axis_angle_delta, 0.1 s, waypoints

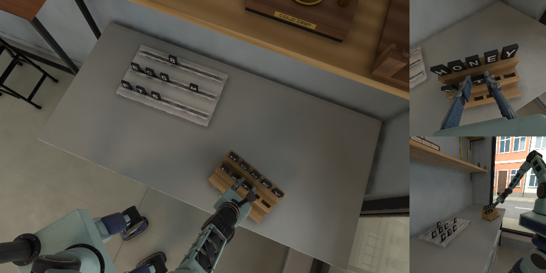R 603 -44 147, 61 21 -76, 32 -95 -1, 35. Base. Camera 408 -64 1147, 16 24 -96, 86 -51 1

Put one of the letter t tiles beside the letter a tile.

position: 0.0 0.0 -1.0; rotation: -0.73 -0.18 0.66 0.3; gripper: 2.6
base: 0.0 0.0 0.0
